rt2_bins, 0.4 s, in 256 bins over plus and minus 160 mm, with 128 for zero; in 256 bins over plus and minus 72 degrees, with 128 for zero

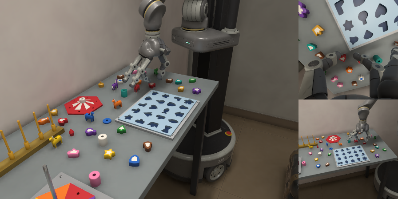R 457 237 871, 0 0 -100, 100 9 0, 36, tips 0 -35 175, 30 123 158, 0 25 176, -30 123 158. Base. Camera 910 1042 1278, -41 -77 -49, -88 48 -2

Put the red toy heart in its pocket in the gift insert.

0 113 95 117 127 128 87 178 128 119 130 128 133 124 128 145 132 128 133 124 128 128 128
